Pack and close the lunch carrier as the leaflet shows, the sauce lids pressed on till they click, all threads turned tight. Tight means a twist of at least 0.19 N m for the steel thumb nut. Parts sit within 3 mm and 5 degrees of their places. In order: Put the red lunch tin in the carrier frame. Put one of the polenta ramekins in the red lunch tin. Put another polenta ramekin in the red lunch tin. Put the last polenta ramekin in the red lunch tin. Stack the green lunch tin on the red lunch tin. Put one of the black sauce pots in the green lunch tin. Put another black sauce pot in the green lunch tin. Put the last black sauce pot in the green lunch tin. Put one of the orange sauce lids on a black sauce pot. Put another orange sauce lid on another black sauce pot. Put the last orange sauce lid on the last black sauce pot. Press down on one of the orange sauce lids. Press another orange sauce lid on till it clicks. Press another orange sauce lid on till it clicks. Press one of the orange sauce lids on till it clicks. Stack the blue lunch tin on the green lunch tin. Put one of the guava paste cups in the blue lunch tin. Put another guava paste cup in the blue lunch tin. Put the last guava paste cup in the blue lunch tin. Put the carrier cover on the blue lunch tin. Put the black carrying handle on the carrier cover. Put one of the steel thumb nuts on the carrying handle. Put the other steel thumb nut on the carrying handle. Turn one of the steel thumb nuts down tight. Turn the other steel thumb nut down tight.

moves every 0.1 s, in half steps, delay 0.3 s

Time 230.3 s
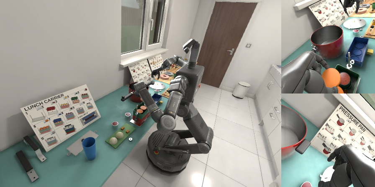C530 R552639580500600500415500553037t515511624i515582625m506543574r490540566l479539559e617597633 L523645478535593513534500406033t515488624i515425625m506455562r490458556l478458551e552632390

hold
hold
hold
hold
hold
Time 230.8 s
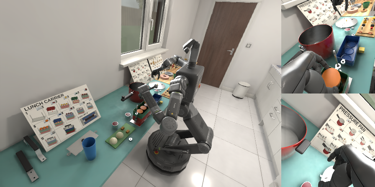C530 R552639580500600500415500553037t515511624i515582625m506543574r490540566l479539559e617597633 L528652480536593512530500405033t516488624i515425625m506455562r490457556l478458551e555634390

hold
L500500503
hold
L498498501
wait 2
L501510502
L502522503
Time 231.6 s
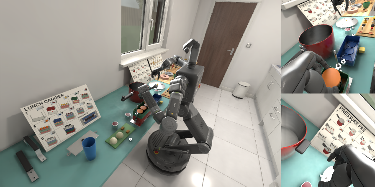C530 R552639580500600500416500553037t515511624i515582625m506543574r490540566l479539559e617597633 L527652480536593512530500405033t516488624i515425625m506455562r490457556l478458551e554634390

L501528502
L500526503
L500522503e508498497
L501518502
L500514500
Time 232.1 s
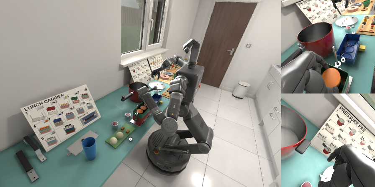C530 R552639580500600500415500553037t515511624i515582625m506543574r490540566l479539559e617597633 L527657480536593512530500405033t516488624i515425625m506455562r490457556l478458551e557636390

L500510500
L500508500
hold
hold
hold
